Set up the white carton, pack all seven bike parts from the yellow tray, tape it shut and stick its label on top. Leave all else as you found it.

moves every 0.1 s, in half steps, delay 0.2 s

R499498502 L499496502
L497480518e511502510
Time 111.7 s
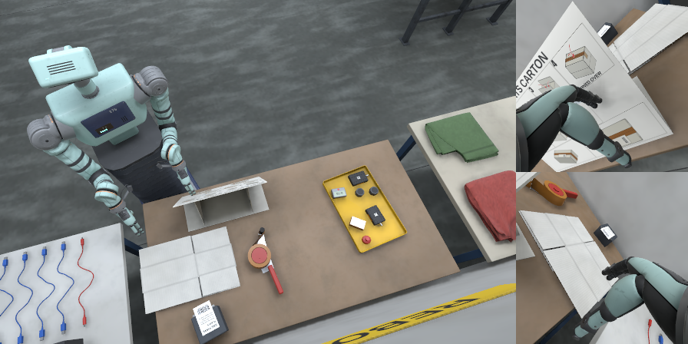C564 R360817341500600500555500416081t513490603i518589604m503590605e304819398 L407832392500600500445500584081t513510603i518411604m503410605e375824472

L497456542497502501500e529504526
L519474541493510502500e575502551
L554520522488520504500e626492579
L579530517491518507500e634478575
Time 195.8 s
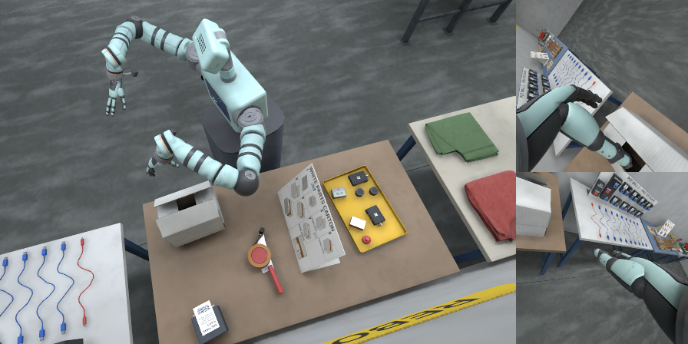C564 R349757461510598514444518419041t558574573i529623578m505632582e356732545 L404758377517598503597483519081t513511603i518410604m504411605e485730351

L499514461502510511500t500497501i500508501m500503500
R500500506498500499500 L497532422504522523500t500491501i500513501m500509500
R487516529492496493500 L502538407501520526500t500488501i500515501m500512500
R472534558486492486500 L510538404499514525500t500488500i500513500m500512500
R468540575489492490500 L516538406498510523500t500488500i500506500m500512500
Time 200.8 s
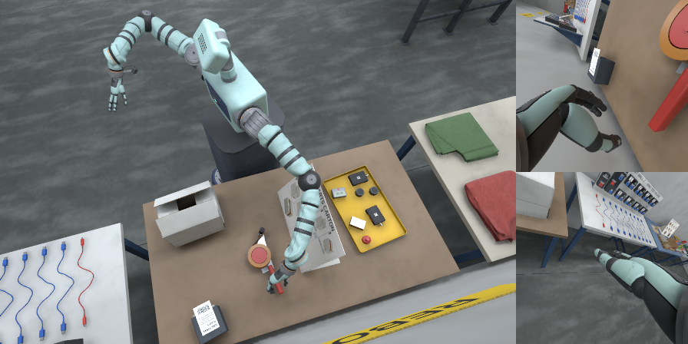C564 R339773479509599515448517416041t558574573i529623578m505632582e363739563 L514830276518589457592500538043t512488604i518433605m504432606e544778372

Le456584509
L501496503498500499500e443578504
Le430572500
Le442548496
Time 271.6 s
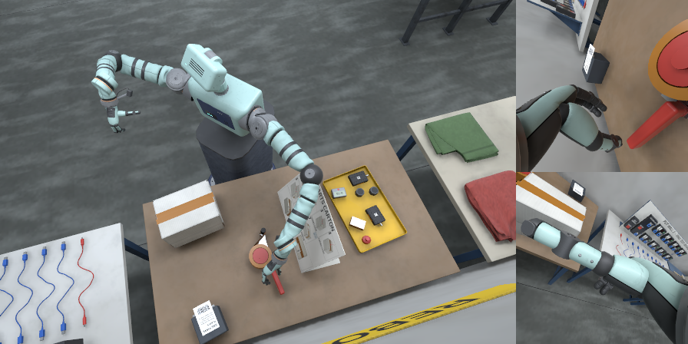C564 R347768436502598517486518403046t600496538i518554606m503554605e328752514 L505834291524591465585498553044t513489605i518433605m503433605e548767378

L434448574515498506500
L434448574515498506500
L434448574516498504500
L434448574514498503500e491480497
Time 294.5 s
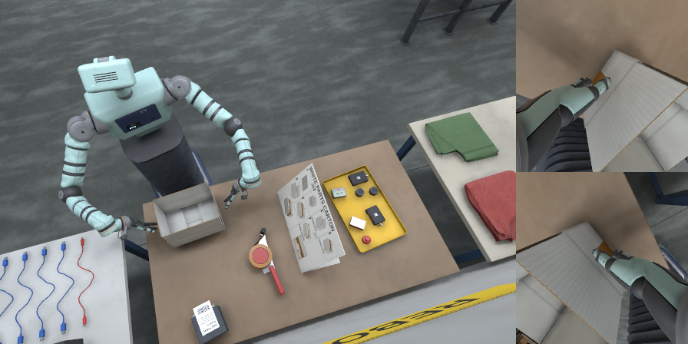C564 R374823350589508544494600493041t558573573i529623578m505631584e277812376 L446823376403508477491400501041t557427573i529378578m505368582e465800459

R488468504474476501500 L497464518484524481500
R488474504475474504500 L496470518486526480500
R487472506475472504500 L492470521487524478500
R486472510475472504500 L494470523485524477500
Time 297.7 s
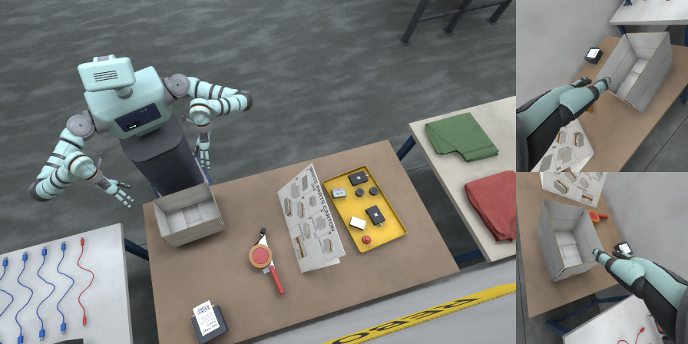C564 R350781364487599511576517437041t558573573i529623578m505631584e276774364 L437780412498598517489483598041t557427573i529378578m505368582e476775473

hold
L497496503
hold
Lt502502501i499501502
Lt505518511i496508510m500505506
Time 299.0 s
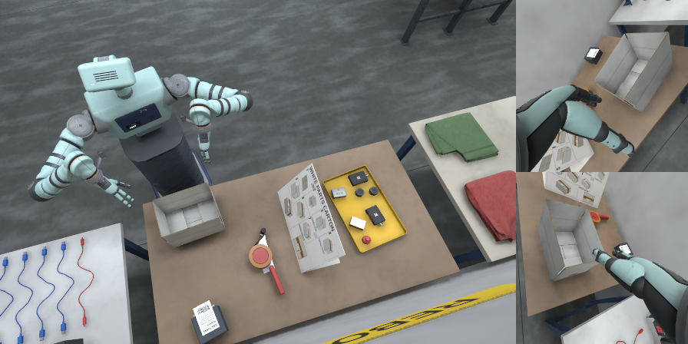C564 R350781364487598511576517437041t558573573i529623578m505631584e276774364 L437780412498598517488483598081t519508604i518411604m503409605e476774473

Rt505482512i496492510m500496505
Rt495454527i493484517m499483515 Lt498500500
Rt468431530i490471522m499470519
Rt455437520i492477516m499468516
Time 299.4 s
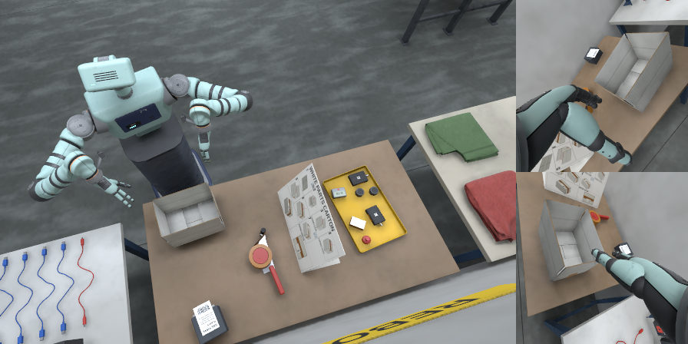C564 R350781364487598511576517437047t561564580i527619584m505629586e276774364 L437780412498598517488482598081t513510603i518411604m503410605e476774473

Rt463458506
Rt477478498i499492504m500489503
Rt490489497i500495502m500493500
Rt494495498
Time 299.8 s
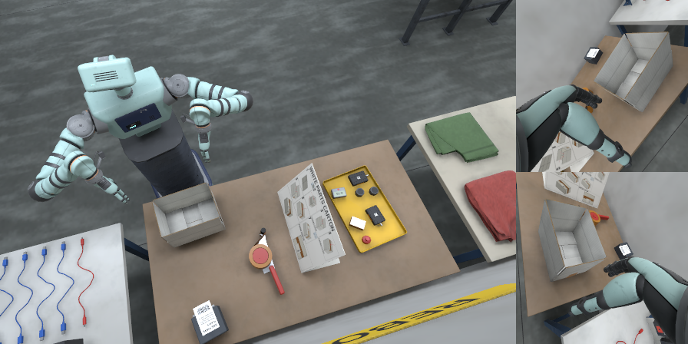C564 R350781364487598511576517437081t524500606i518594602m504597605e276774364 L437780412498598517488482598081t513510603i518411604m503410605e476774473

B500501500
B501504500
B503509499
B504514498
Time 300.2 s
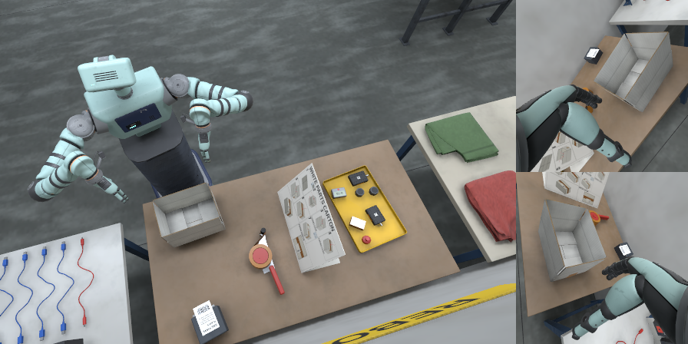C564 R350781364487599511576517437081t513490603i518589604m504590605e277774364 L437780412498598517488482598081t513510603i518411604m503410605e477774473

B505519497
B507523497
B508528497
B509532496
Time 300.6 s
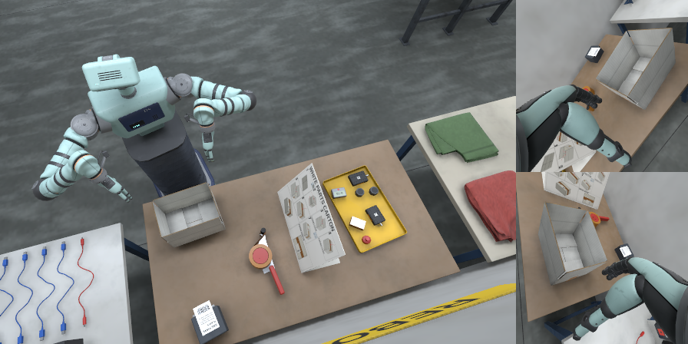C564 R356781365487598511576517437081t513490603i518589604m504590605e285774366 L444780412498598517489482598081t513510603i518411604m503410605e485774474

B511536495
B512540495
B513543495
B514547494
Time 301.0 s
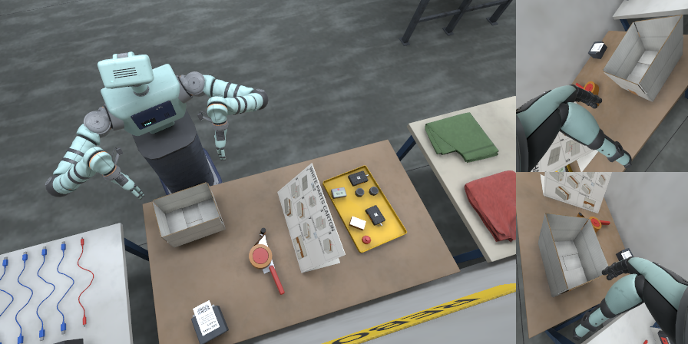C564 R369780369487599511575517436081t513490603i518589604m504590605e299774371 L458780414499598517490483598081t513510603i518411604m503410605e501774475

B515551493
B516554493
B517557493
L503498503 B517559493
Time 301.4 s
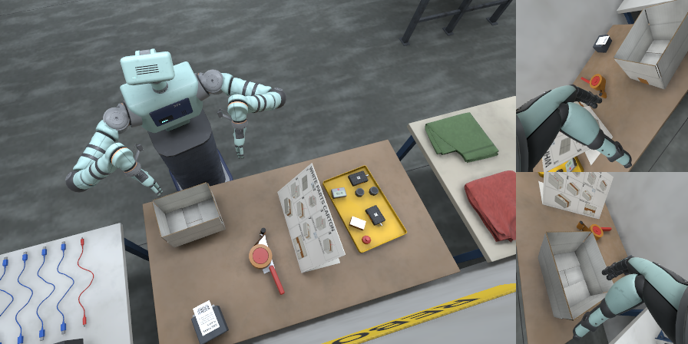C564 R390781373487599512573517434081t513490603i518589604m504590605e320774376 L479780417499598518492482598081t513510603i518411604m503410605e524774477

B518562492
B519564492
B520566492
B520567491
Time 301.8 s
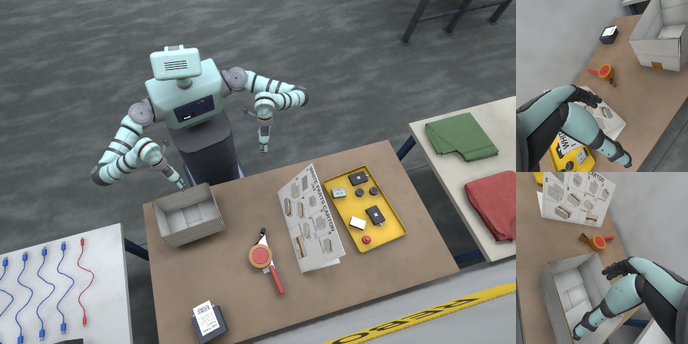C564 R415781377488599512572517433081t513490603i518589604m504590605e346774383 L505780419499598517495482598081t513510603i518411604m503410605e552774478

B520568491
B520568491
B521569491
B521570491
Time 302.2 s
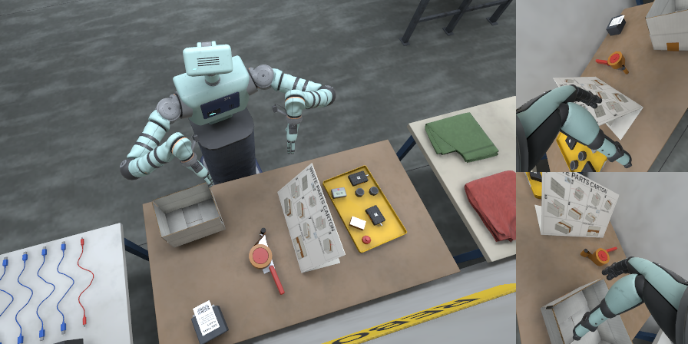C564 R443781382488598512570517431081t513490603i518589604m504590605e374774389 L535780421500598518497482598081t513510603i518411604m503410605e583774479

B520570492
B520569492
B521568491
B520567491
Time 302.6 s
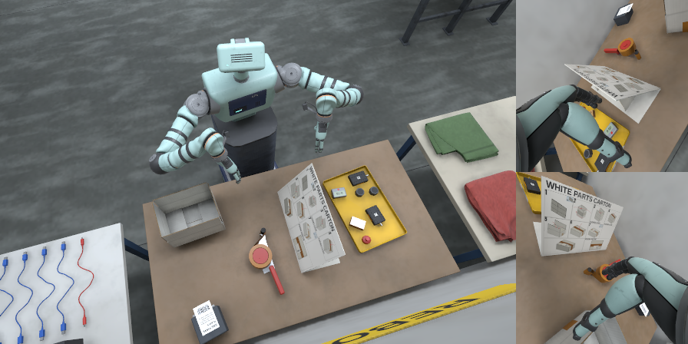C564 R473781386488598513568517429081t513490603i518589604m504590605e403774395 L565780423500598518500482598081t513510603i518411604m503410605e615774479

B519566492
B519565492
B519562492
B518560492
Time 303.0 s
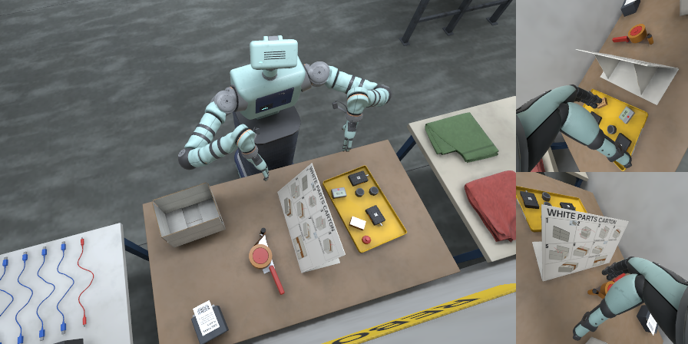C564 R501781389489598513566517427081t513490603i518589604m504590605e432774400 L594780423500598518503482598081t513510603i518411604m503410605e645774478

B517558493
B516555493
B515551493
B514547494
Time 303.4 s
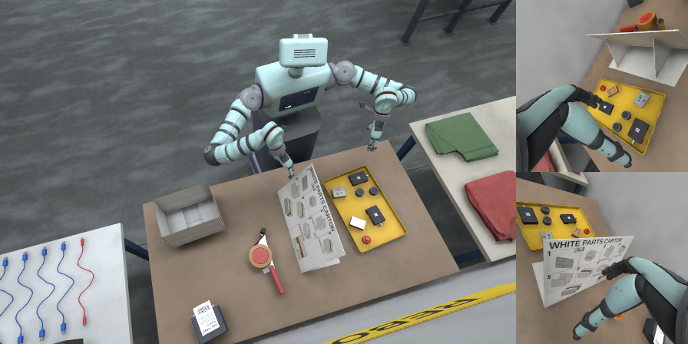C564 R526781391489598513564517425081t513490603i518589604m504590605e456774403 L620780423501598517505482598081t513510603i518411604m503410605e672774477

B513544495
B512541495
B511537495
B510533495
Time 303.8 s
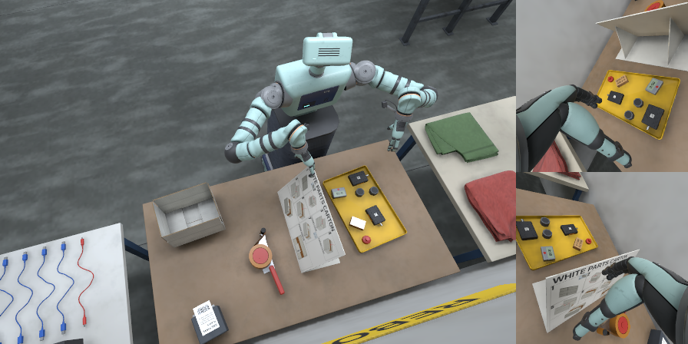C564 R545780392489598513563517424081t513490603i518589604m504590605e475774406 L640780423501598517507483598081t513510603i518411604m503410605e692774475

B508529496
B507524497
B506519498
B504515498
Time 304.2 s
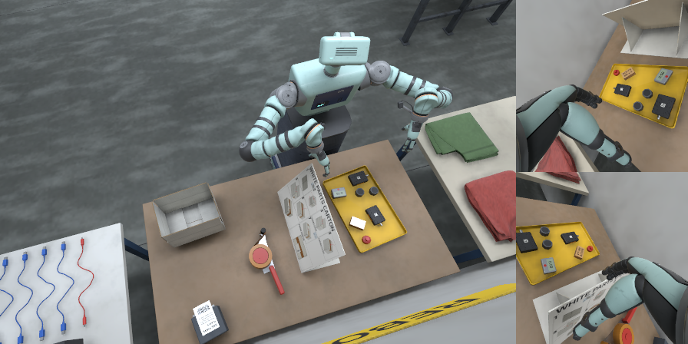C564 R559780393489598514562517423081t513490603i518589604m504590605e488774407 L654780422501598517508482598081t513510603i518411604m503410605e705774474

B503510499
B502505499
hold
hold
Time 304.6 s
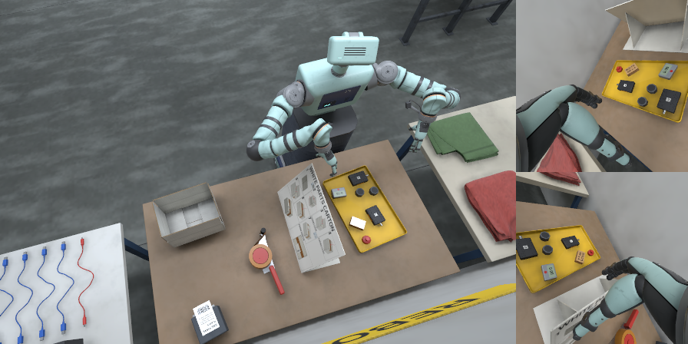C564 R564780393489598514562517423081t513490603i518589604m504590605e492774407 L660780422501598517509483598081t513510603i518411604m503410605e710774473

hold
hold
hold
hold
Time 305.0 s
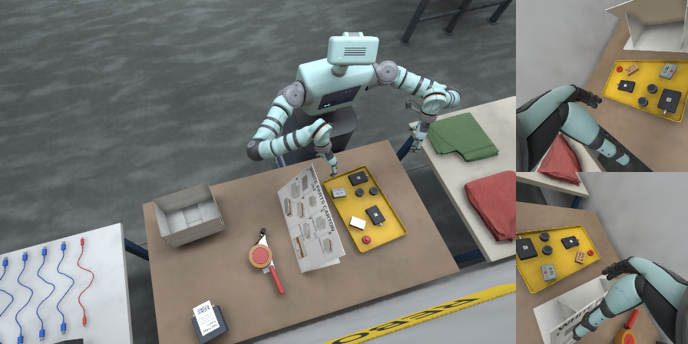C564 R564781393489599514562517423081t513490603i518589604m504590605e492774407 L659780421502598517509483598081t513510603i518411604m503410605e710774473

B500508499
B501522498
B502537497
B502547496
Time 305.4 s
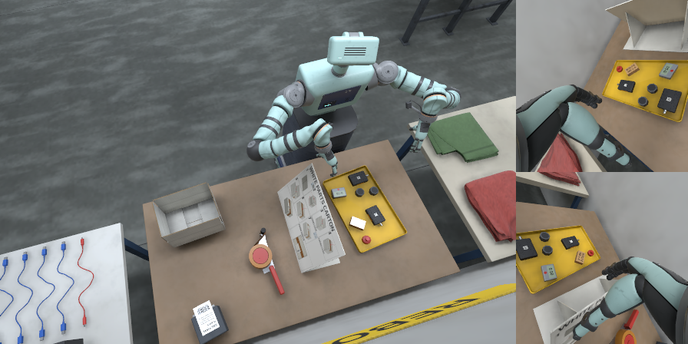C564 R564781393490599514562517423081t513490603i518589604m504590605e496774409 L660780421502598518509482598081t513510603i518411604m503410605e714774474

B502551495
B502548496
B502539497
B501524498
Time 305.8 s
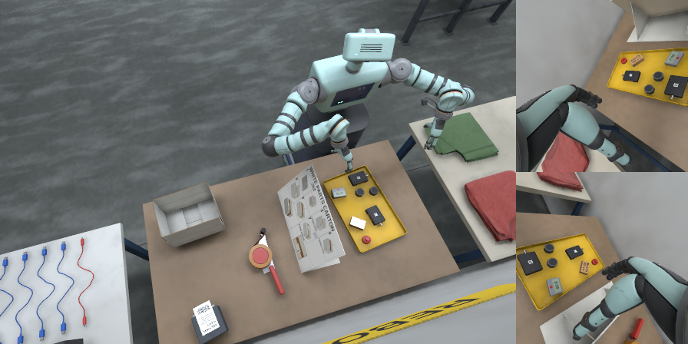C564 R586780399489598514560518422081t513490603i518589604m504590605e516774415 L682781426501598517510483598081t513510603i518411604m503410605e735774478

hold
hold
hold
hold
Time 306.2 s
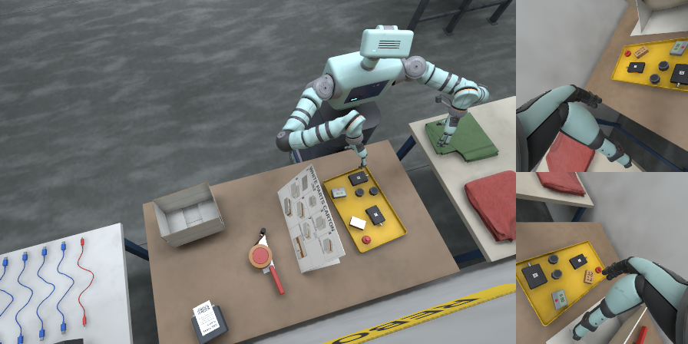C564 R593780401489598514560517422081t513490603i518589604m504590605e521774417 L690780428502598517511483598081t513510603i518411604m503410605e740774478

hold
hold
hold
hold
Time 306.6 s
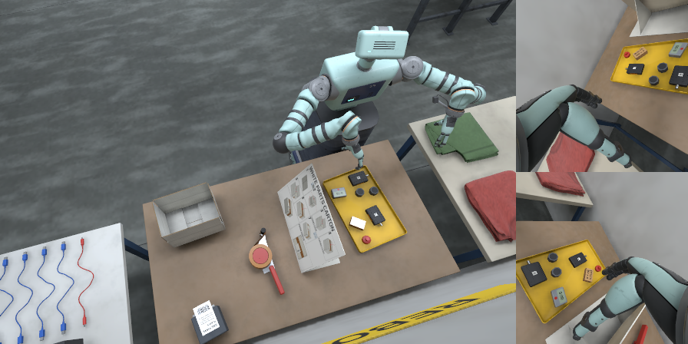C564 R592781401490598514560517422081t513490603i518589604m504590605e521774417 L689780428502598517511483598081t513510603i518411604m503410605e740774479

hold
hold
R455496513500510500500 L464516489498498499500t500497501i500504501m500504500
R413496523500520500500e418494559 L427536477499494497500t500491501i500509501m500510500e461512439
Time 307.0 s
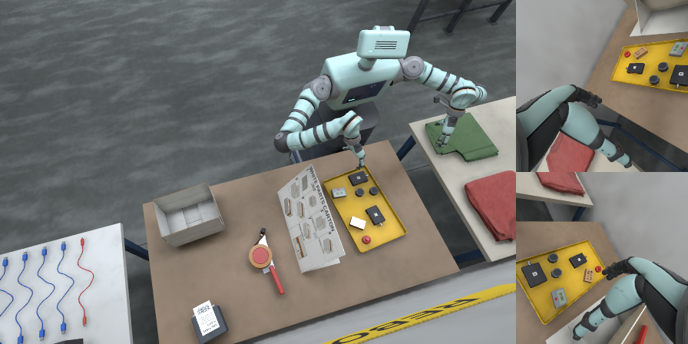C564 R592781401490598514560517422081t513490603i518589604m504590605e521774417 L688780427502598517511482598081t513510603i518411604m503410605e740774479

R395496525500522500500e413496574 L408540472497492497500t500495501i500503501m500502500e451514431
R390498525500522500500e418496583 L406540472497494497500t500483503i500510502m500505501e446514433
R392498526500522500500e424500589 L412540474497494497500t499497500i500501499m500504500e441516435
R404496524501522503500e442506583 L416540473497494497500t500498499e436520438
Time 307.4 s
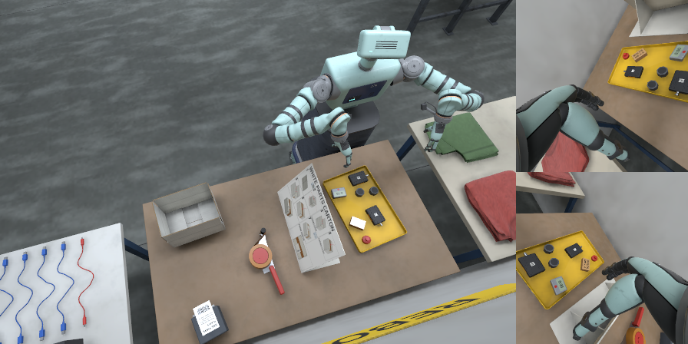C564 R574780404492599515549517414081t513490603i518589604m504590605e502773433 L673788422503599517506483598075t513504605i517417606m503416605e731776465

R443494515e469504548 L417540471496494499500t500503498i500498498e430520442
R483496506501504503500 L415542471496494499500t500499500i500501500m500502500e428522448
L417544471496494499500t500484500i500512501m500507500e424524453
L417542471494492498500t500501500i500501500m500501500e419526459
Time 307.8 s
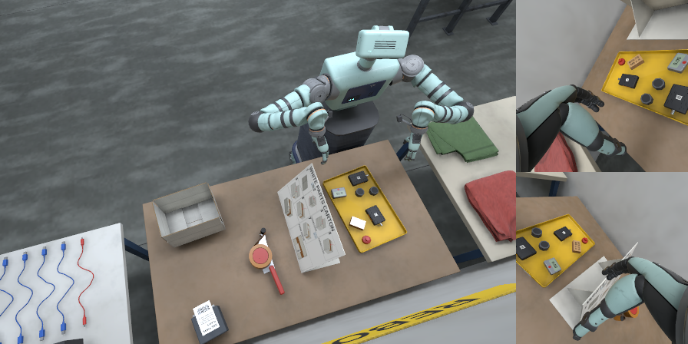C564 R558780408494599516538517409081t513490603i518589604m504590605e494774444 L654798415505599515501485599066t513499605i517420605m503421605e716779451

L414540472496492499500m500499500e415526464
L414540474496494499500e412528472
L414542474496494499500m500498500e410532477
L414540472496494499500e407532485
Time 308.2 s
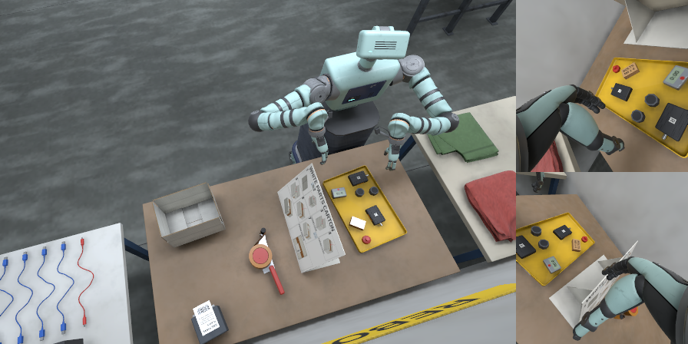C564 R558780408493598516538518409081t513490603i518589604m504590605e494773444 L635808408507599514495486599062t513498605i517423606m503423605e697784443

L416542473496494499500e411514488
L416542473494494498500e414500491
L417540471494494498500
L417542471496494499500
